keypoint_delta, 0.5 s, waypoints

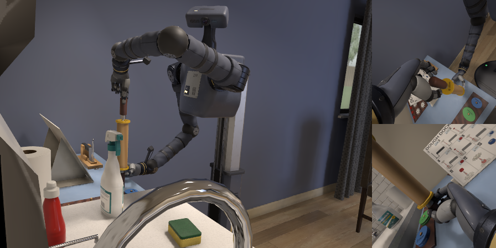R -256 464 1285, -5 3 -100, -99 -16 4, 22, tips 15 28 124, 21 65 126, 6 66 126, -11 63 121, -28 61 109. L -255 137 1280, 1 100 -1, 20 -1 -98, 43, tips 15 -17 124, 24 -76 125, 6 -76 125, -10 -40 64, -22 -40 56. Base. Camera 535, 1 17 99, 100 -7 0

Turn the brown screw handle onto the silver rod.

R501504501484500500514505499t501529489i499481493m500493498r500497499 L500498500541501526455500480t500501500i500500500m500500500r500500502l501501504
